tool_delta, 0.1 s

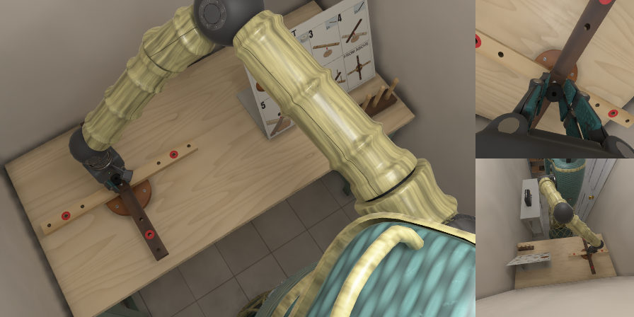R -355 1165 413, 0 100 0, -71 0 -70, 28. Base. Camera 2116, -2 93 37, 100 2 0

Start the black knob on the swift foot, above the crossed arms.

R500500504500500500472 B500500500
